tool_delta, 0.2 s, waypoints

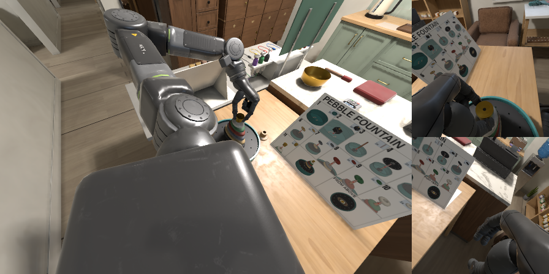R 426 303 -265, -8 99 12, 82 0 57, 30, tips 15 24 124, 24 69 125, 6 70 125, -10 40 66, -22 40 60. L 132 390 348, -20 88 -43, -90 2 44, 8, tips 21 -29 124, 16 -59 125, 7 -45 63, -10 -43 56, -22 -42 51. Base. Head 75 56. Camera 606, 0 83 55, 100 0 0

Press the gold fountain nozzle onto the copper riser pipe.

R500500500500500500500t500499500i500500500r500500500l500500500 L499500505500500500492t498461481i509539476m500500500r499500500l500500500 B500500500
